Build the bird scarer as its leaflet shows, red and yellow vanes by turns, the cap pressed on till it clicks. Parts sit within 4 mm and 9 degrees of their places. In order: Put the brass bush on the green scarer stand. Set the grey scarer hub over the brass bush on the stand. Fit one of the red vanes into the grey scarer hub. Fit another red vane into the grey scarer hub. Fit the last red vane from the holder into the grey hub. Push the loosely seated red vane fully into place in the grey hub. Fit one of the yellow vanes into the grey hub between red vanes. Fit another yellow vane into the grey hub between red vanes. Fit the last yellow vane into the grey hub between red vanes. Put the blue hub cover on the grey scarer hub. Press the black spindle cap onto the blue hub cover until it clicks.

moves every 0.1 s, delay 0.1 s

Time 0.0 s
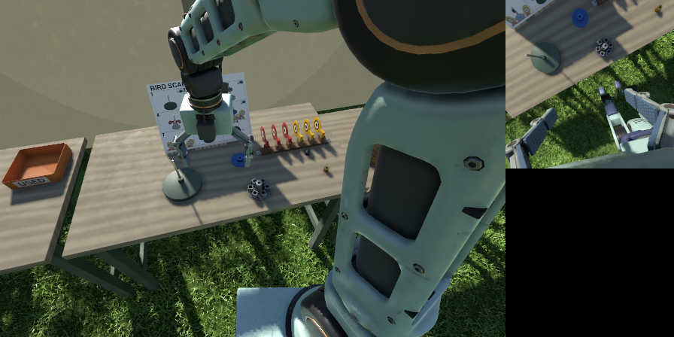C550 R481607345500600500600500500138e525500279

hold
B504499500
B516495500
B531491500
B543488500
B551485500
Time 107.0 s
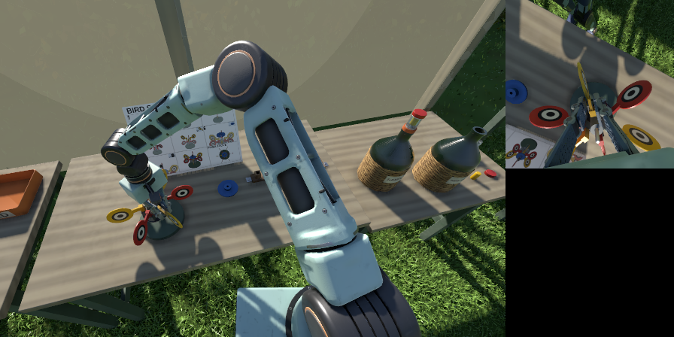C550 R432661341504600497443500418018e502544331

R502467502500501500500
R505460504500504500500
R515465513501512500500
R527477524501521500536
R534489531501527499500
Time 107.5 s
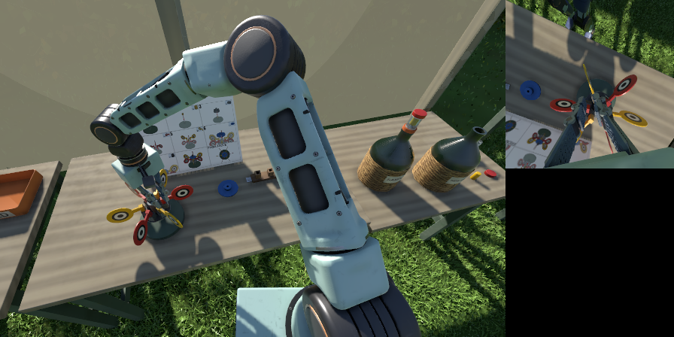C550 R435644344503600498436500423018e509534328

R535499532501528500500
R535506532501528500500
R536509532500529500500
R536512534501529500500
R536514533501528500500
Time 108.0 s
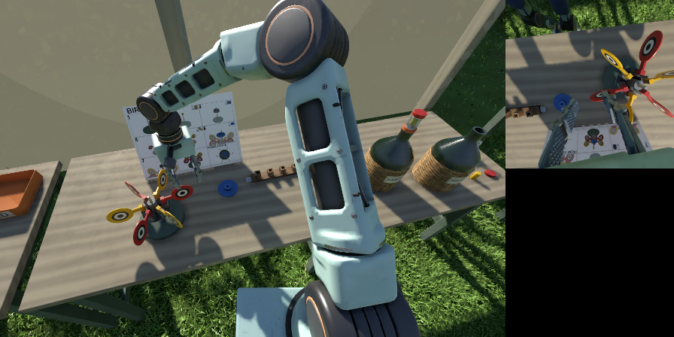C550 R454643361502600498406501466054e521529327

R535516532501528500500
R535517532501528500500
R534519530501527500500
R530523528501525501500
R520534519501517501500
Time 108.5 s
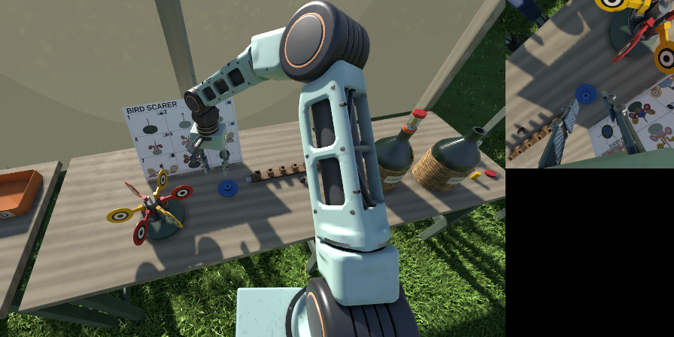C550 R474652379501600499402501519054e527532331

R510544509501507500500
R502545503501502499500
R500539500
R499527499
R500517500
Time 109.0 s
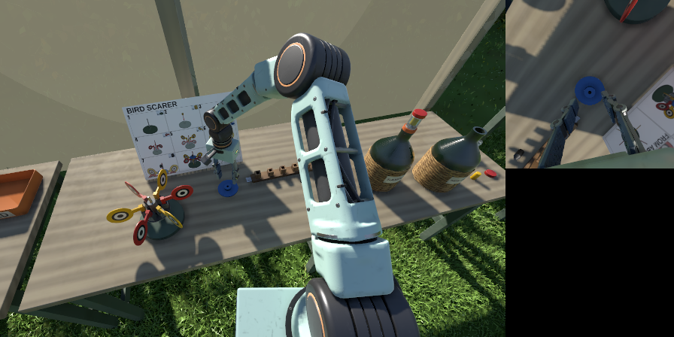C550 R479674384500600500406501535054e526544338

R500507500
hold
hold
hold
R499508499
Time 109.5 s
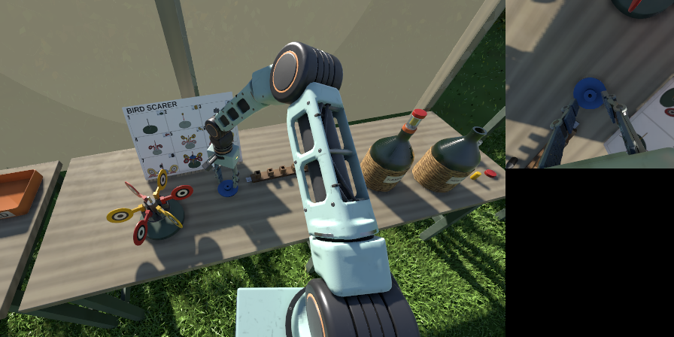C550 R479678384500600500406500535054e525547340

R498516498
R498517498
R498512499
R499506499
hold
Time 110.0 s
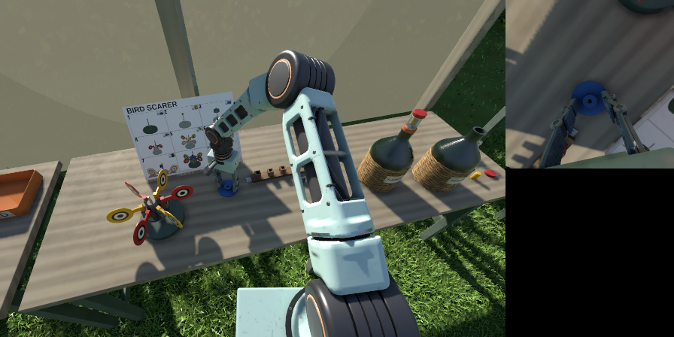C550 R479684383500600500406500535054e523551341

hold
R501500500500500500460
R500500500500500500460
R500500500500500500460
R500500500500500500460
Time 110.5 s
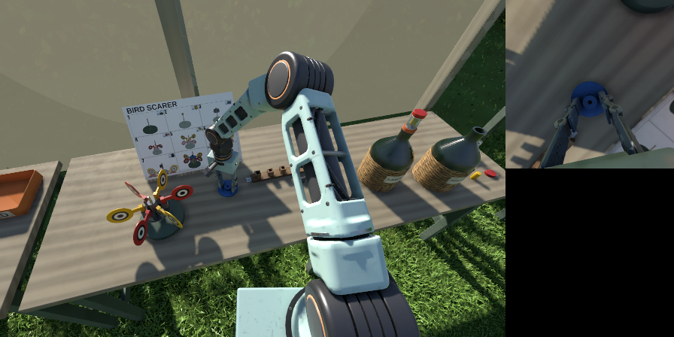C550 R479685383500600500406500535037e523551341

R500500500500500500470
hold
R500499500
R500492500
R500485500
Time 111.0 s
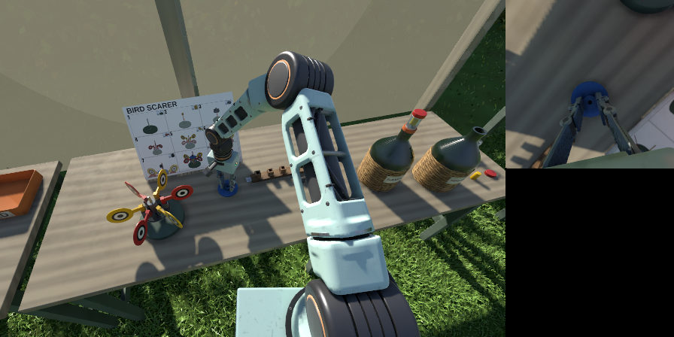C550 R479684383500600500406500535028e523551341

R500482500
R500485500
R500491500
R500497499499500500500
R500500500
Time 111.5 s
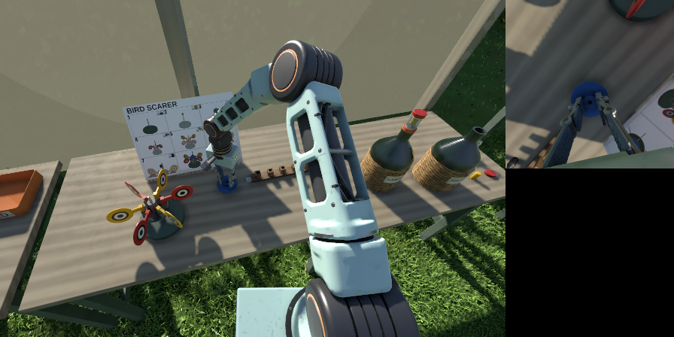C550 R479677383500600500406500535028e524546339

hold
R499499500
R492493500500504500500
R483486500500508500500
R473477500500513500500
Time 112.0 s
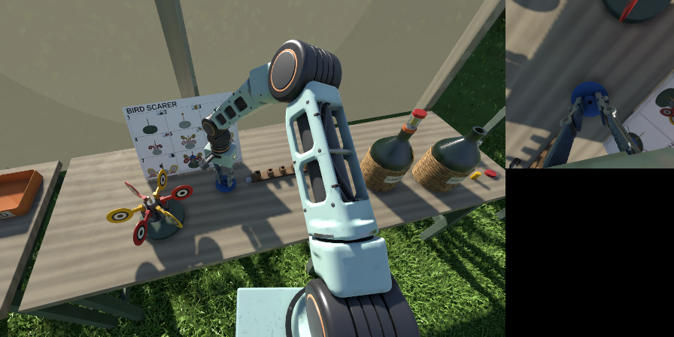C550 R476675383500600500408500539028e524546339

R467471499500516500500
R463468499500518500500
R462468498500519500500
R463468498500519500500
R463469497500518500500
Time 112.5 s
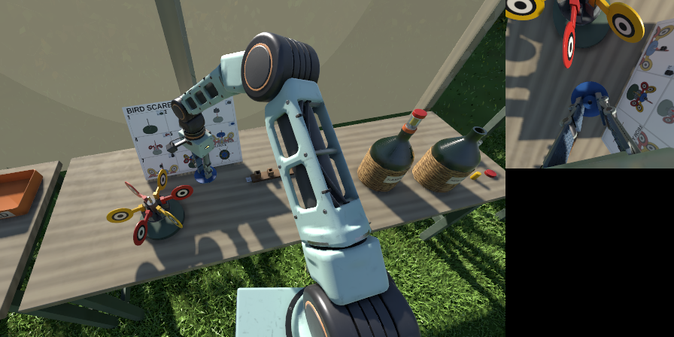C550 R457659382500600500425500566028e513541334

R463470496500518500500
R464471494499519500500
R465472491499519500500
R465473488500519500500
R468477481500518500500
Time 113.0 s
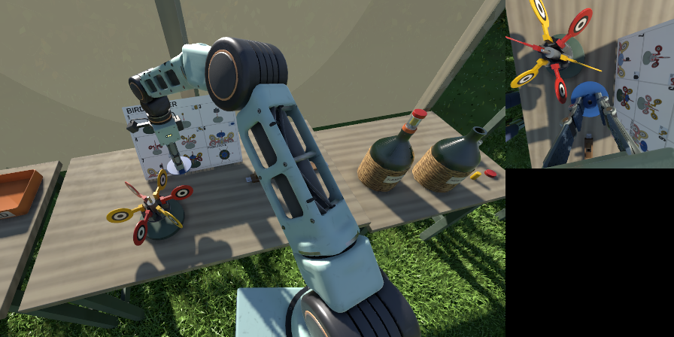C550 R437643379500600500453501588028e501540328

R471483474500518500500
R476495470500517500500
R479506469500515500500
R488514479500509500500
R496516492500504501500
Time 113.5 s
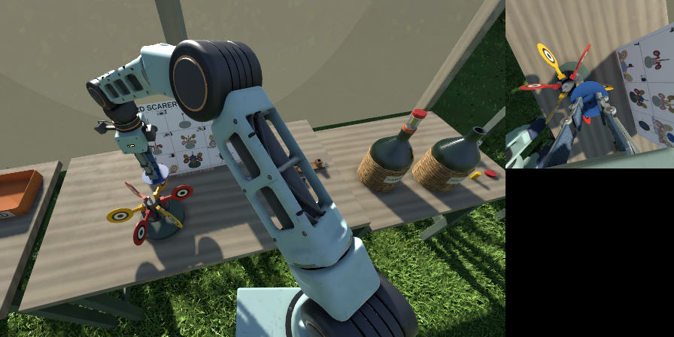C550 R423639365501600500482500598028e491536319

R500511499
hold
hold
hold
R498500490
R495501479
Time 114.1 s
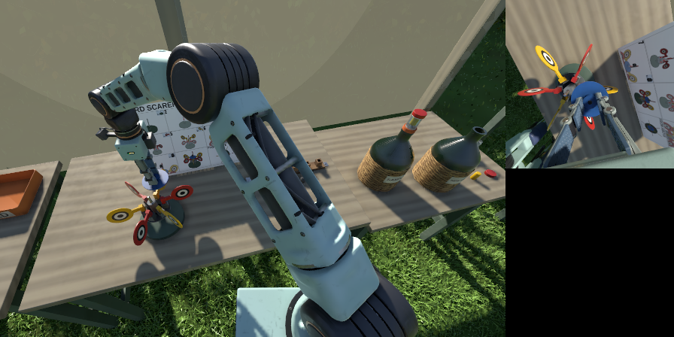C550 R423643364500600500484500599028e490537319

R493501470
R494501469500500499500
R496502477
R497501487
R499503495
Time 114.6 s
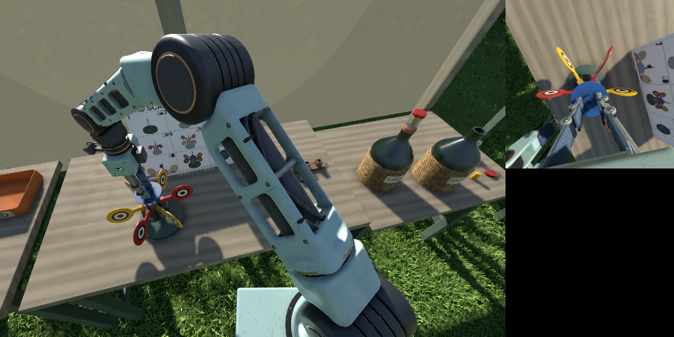C550 R420644350500600501484499599028e489533314

R500506498
R500507500
R500506500
R500505500
R500505500
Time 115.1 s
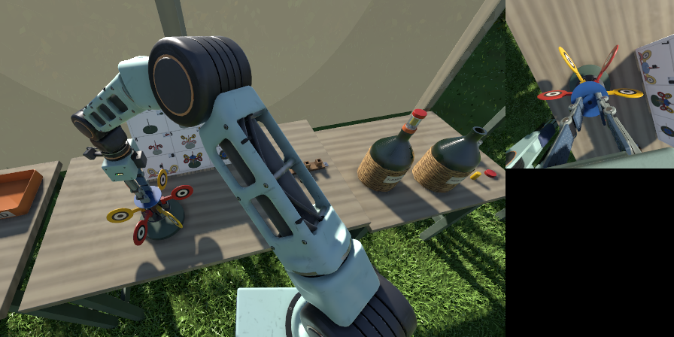C550 R420646349500600500485500599028e488533314

R500504500
hold
R500500500
hold
R500500500
R500506500
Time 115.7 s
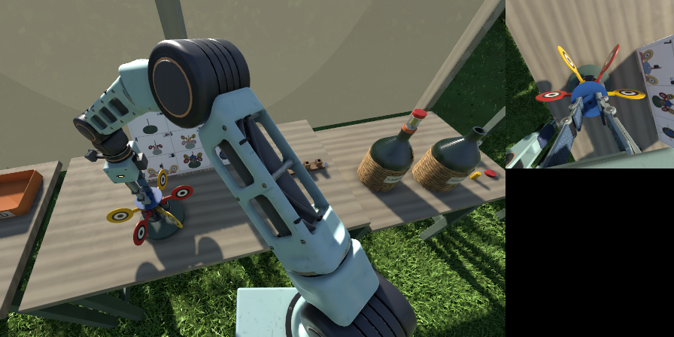C550 R420648349500600500485500599028e488534314

R500512500
R500513500
R500511500500500500515
R500506500
hold
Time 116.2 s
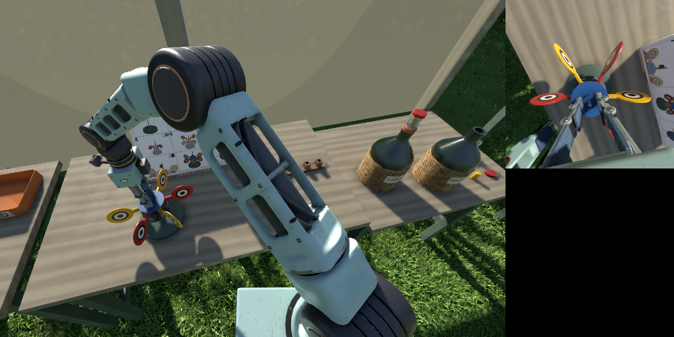C550 R420653349501600500484500599030e486537315

hold
hold
hold
R500489500
R503478501500501500500
R514472504500505500500
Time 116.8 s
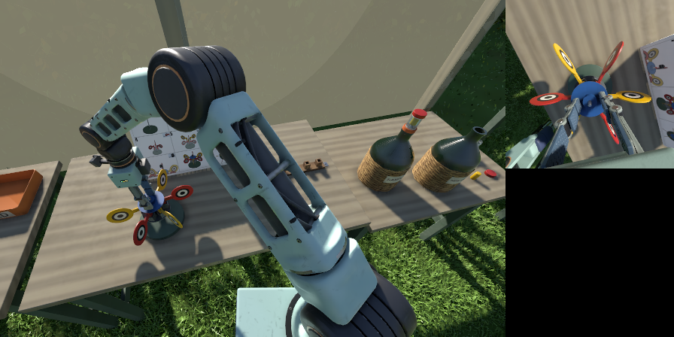C550 R420652349500600500484500599043e487536315

R528475509500509500500
R540485514500514500500
R547498516499517500503
R550505516499518500500
R551506516500518500500
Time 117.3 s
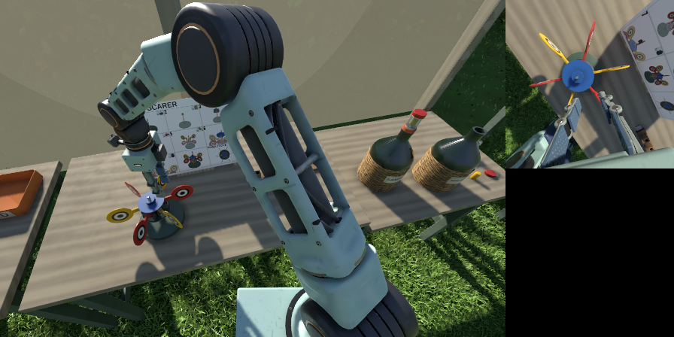C550 R436642354500600500504500600045e498525313

R550507516500517499500
R549510516500517499500
R549512517500517499500
R548512516500517500500
R548513516500517500500
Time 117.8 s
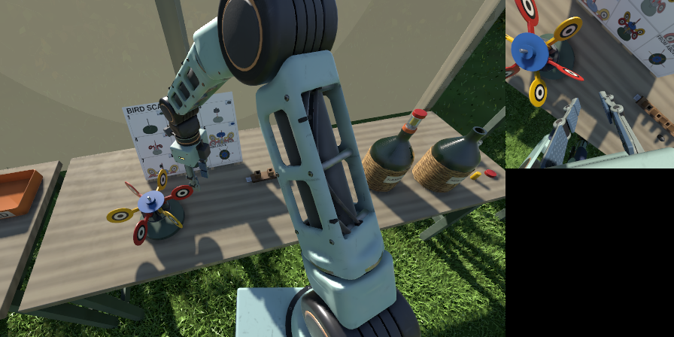C550 R464647363500600500537500593046e510520314

R549513516500517500500
R549514515499517499500
R548514515500517499500
R548515516500517500500
R548515516500517500500
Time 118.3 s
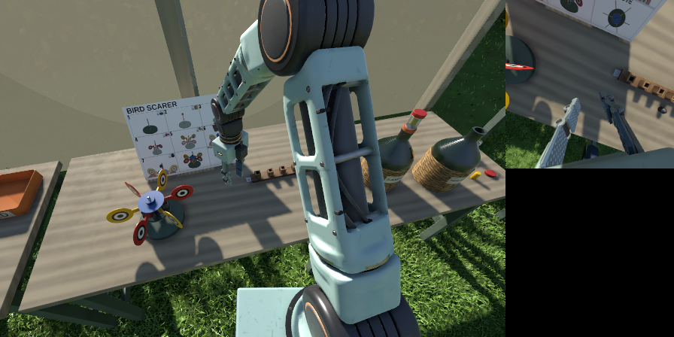C550 R491654372500600500565500576046e519520318

R548516516500517500500
R548516516500517500500
R548515516500517499500
R548515516500517499500
R547516515500516500500
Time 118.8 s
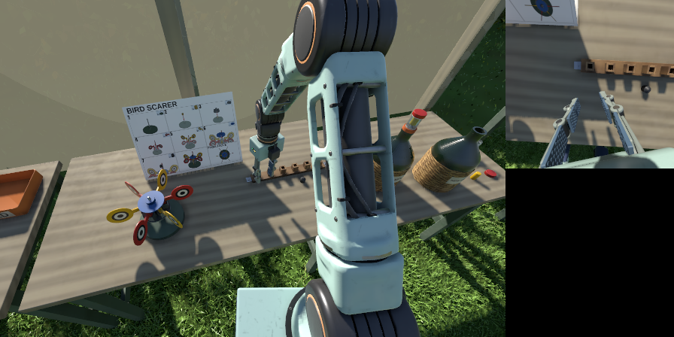C550 R517663380500600500586501550046e529525325

R548516516501517500500
R549516516501517499500
R547516516500517500500
R543515514500515500500
R539513512501513500500
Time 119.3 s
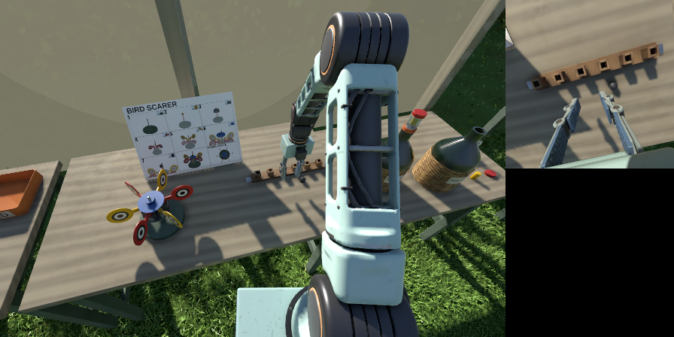C550 R544672389500600500598501521046e541534333

R527509509501510499500
R516505505500506499500
R507502503
hold
hold
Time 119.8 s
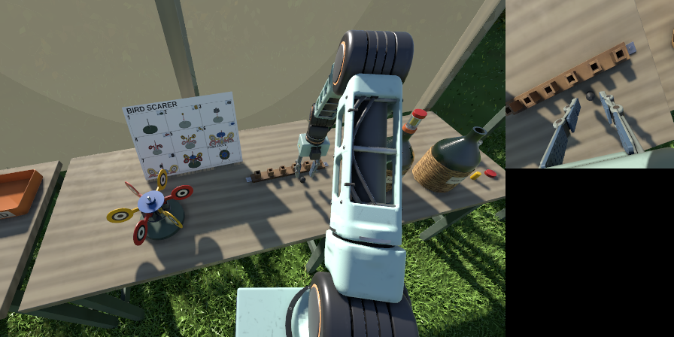C550 R557676393500600500600500505046e547540336

hold
hold
R499506500
R499512500
R500517500
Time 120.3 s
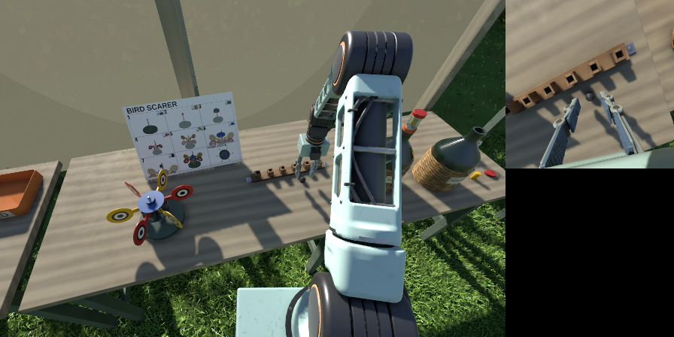C550 R557677393500600500600500505046e547540337

R500517500501501500500
R500514500
R500509500
R500505500
hold
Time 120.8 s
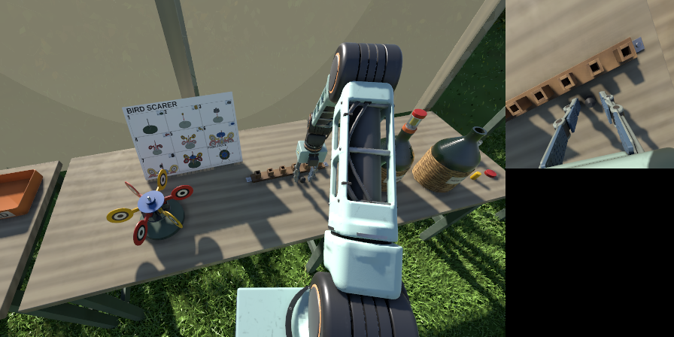C550 R557685393500600500600500504046e547545339

hold
R500499500500500500460
R500499500500500500460
R500500500500500500460
R500500500500500500463
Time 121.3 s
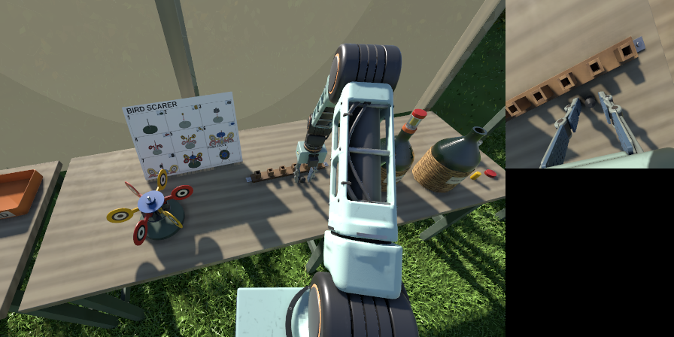C550 R557685393500600500600500504037e547546339

hold
hold
hold
hold
R500499500
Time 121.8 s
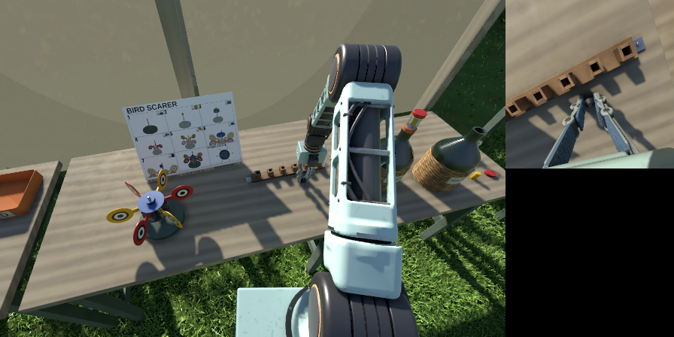C550 R557685393500600500600500504021e547546339

R500492500
R500485500
R500483500
R500485500
R500492500
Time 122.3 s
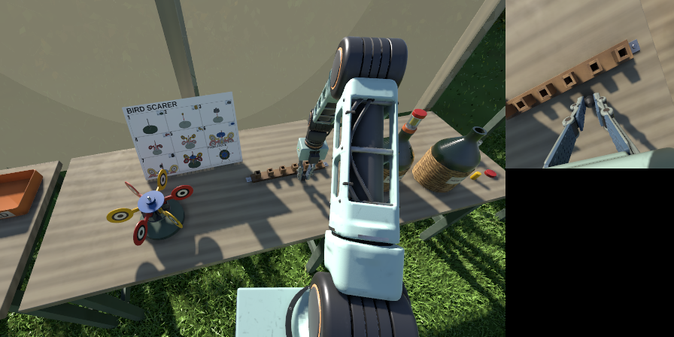C550 R557680393500600501600500504021e547542337

R500497500
hold
hold
R491497497500499500500
R479493494500497500500
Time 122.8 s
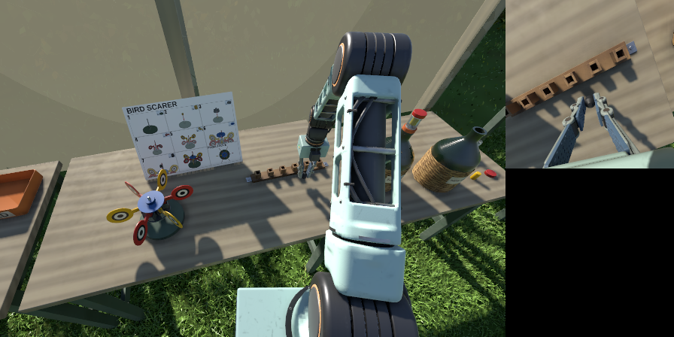C550 R556678393500600500600500505021e547540336

R466488490500496500500
R457484487499495500500
R453482486499495500500
R452482486499495500500
R451482486500494500500
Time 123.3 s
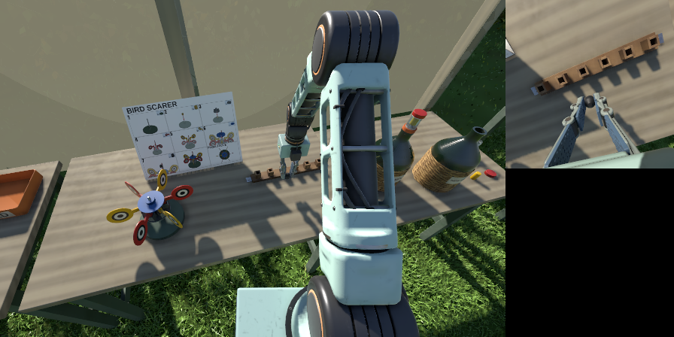C550 R535670387500600500599500513021e536532332

R451482486500494500500
R451482485499495500500
R452483485499495500500
R450483486500494501500
R451483486500494501500
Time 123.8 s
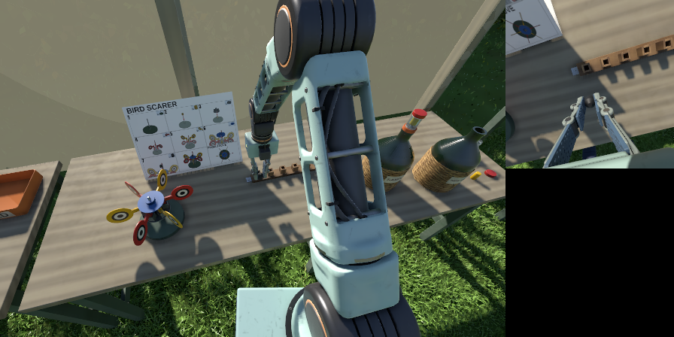C550 R508660379501600500597499523021e522524323

R451483485499495500500
R451484485499495500500
R450484486500494500500
R450484486500494501500
R451485486500494501500
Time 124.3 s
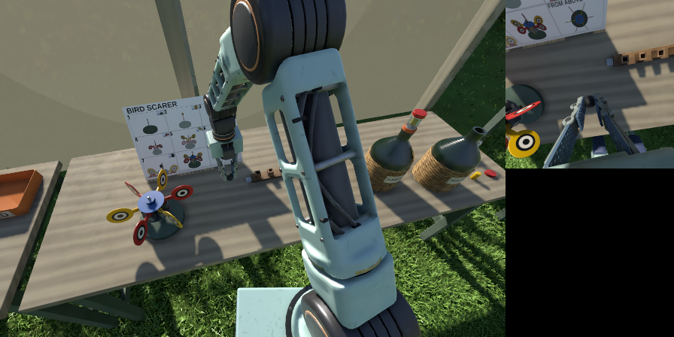C550 R481651371501600500594499534021e511520315

R450485486500495500500
R450486485500495500500
R449487485500494500500
R450488485500494501500
R450490486499494501500
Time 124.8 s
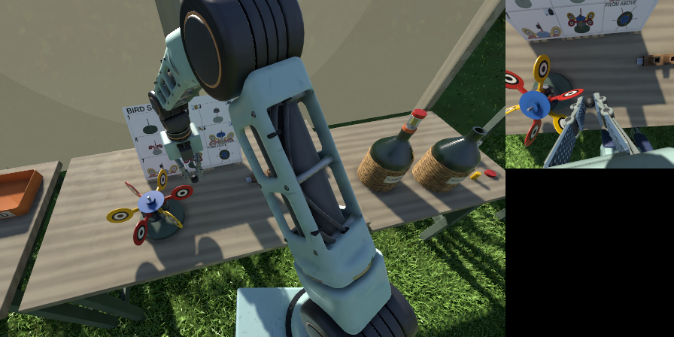C550 R453643363501600500590499543021e500521309

R448492485500494500500
R448495485500494500500
R452499486500495501500
R457502488500496501500
R469507492500497501500
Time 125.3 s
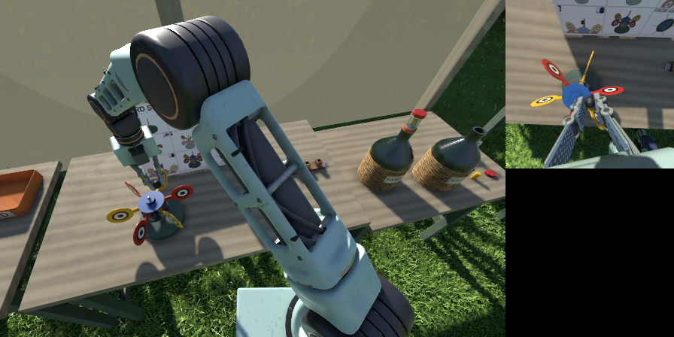C550 R426640355501600500585500553021e488528307

R482510495500498501500
R493508498
hold
hold
hold
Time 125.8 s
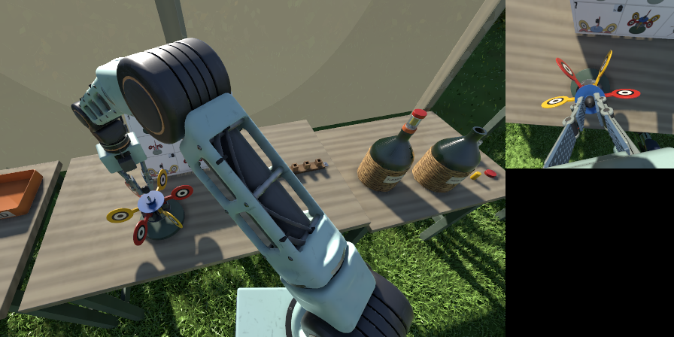C550 R419643353500600500584500555021e482533307

R502502495
R504504490
R504503490
R502501493
R501503497
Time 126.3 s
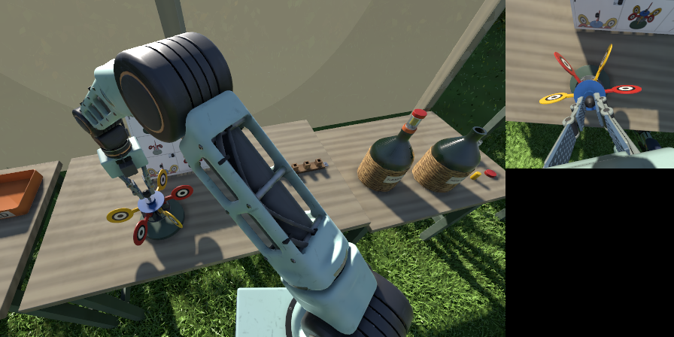C550 R420644350500600500584500555021e483531306

R500505499
R500505500
R500505500
R500505500
R500505500
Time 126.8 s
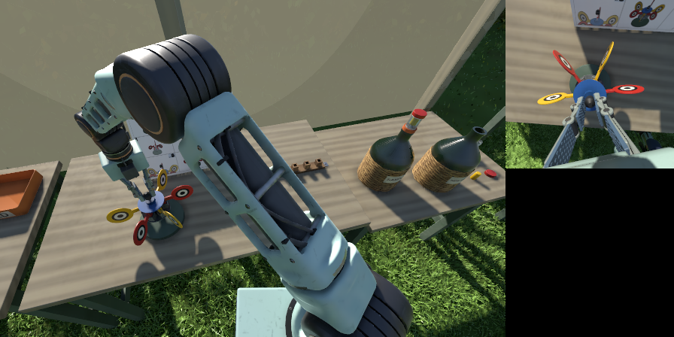C550 R420647349500600500584500555021e482532306

hold
hold
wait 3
R501500499
hold
hold
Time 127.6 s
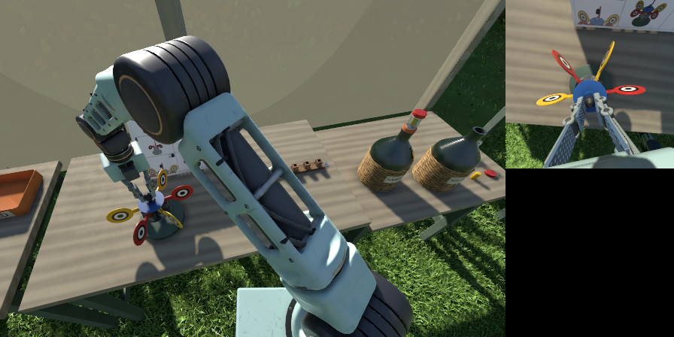C550 R420648349499600500584500555021e482532306

R501503499
R501507499
R501510499
R501510499
R501512499
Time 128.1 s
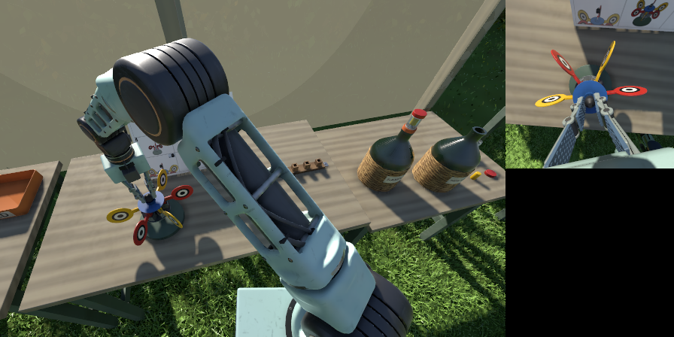C550 R420649350499600500584500555021e481533307

R501515499
R501517499
R501519499
hold
hold
R501519499
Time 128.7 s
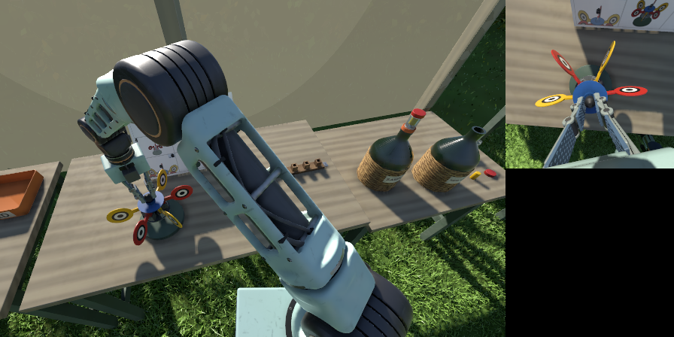C550 R419649350499600501584501555021e480533308

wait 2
R501512499
R501505499
R501501499
R501498499
R501497499
hold
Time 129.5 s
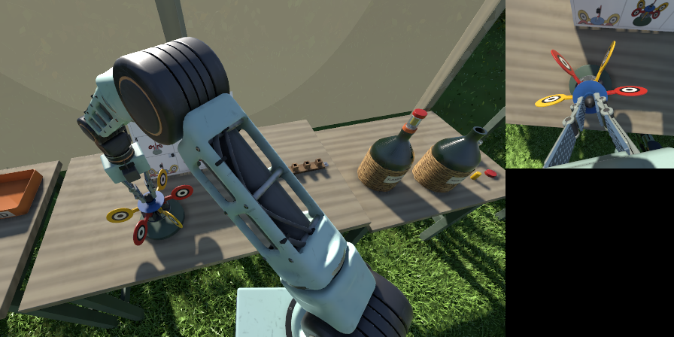C550 R420649349499600500584500555021e482532306

hold
R501498499
R501499499500500499523
hold
R500500500
hold
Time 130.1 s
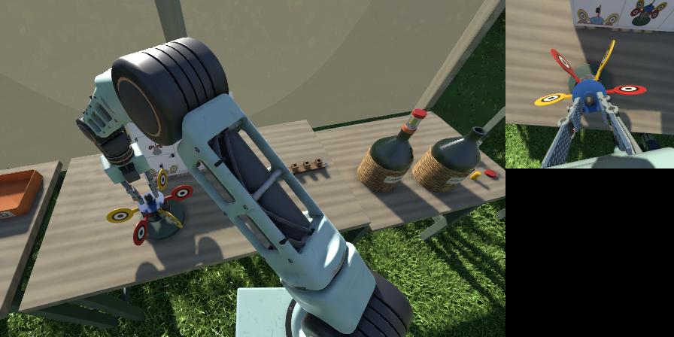C550 R420649349500600501584500555041e482532306

R500499500
R500491500
R501481499
R505469496
R512463490500500500536
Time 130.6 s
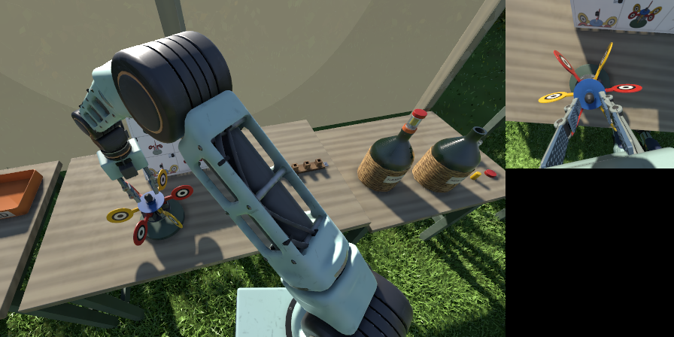C550 R421643349500600500584500555044e483531305

R522466483
R530472478
R530478478
R527482480
R519488486
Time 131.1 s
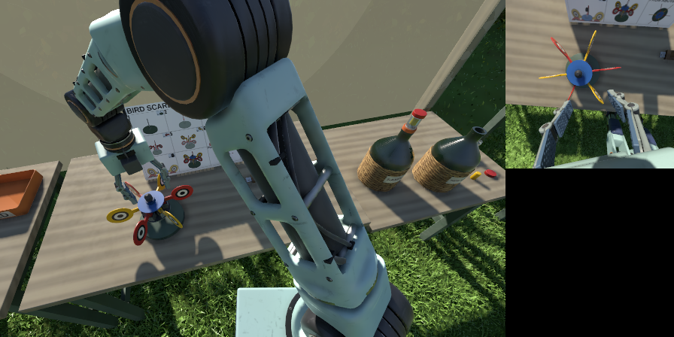C550 R434627339499600501584500555080e496515296

R511493492
R505497496
hold
hold
hold
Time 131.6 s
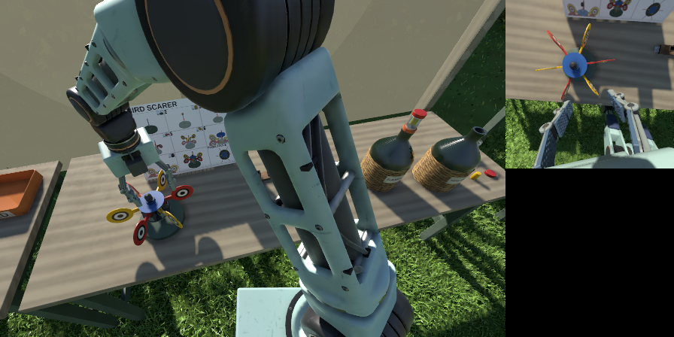C550 R438624335500600500584500555080e501510291

hold
hold
hold
hold
hold
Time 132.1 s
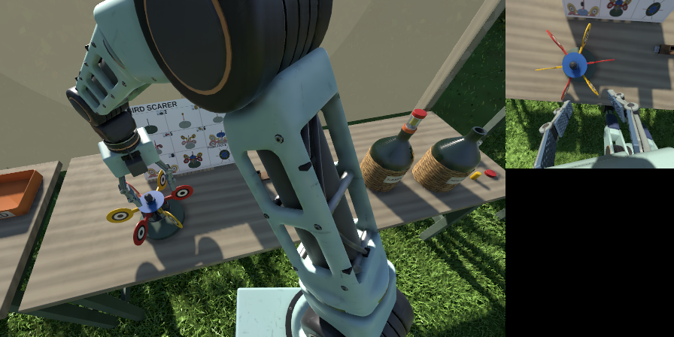C550 R438624335500600500584500555080e501510291

hold
hold
hold
hold
hold
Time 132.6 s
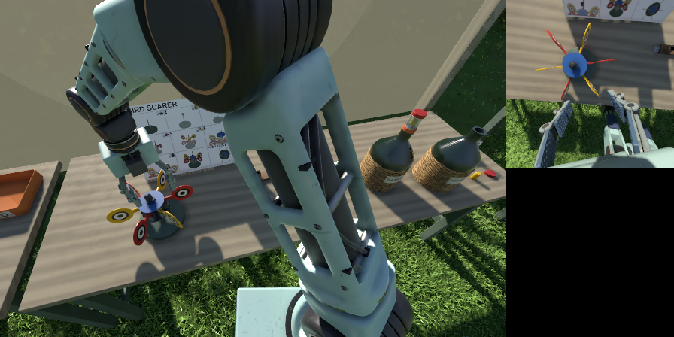C550 R438624335500600500584500555080e501510291

done
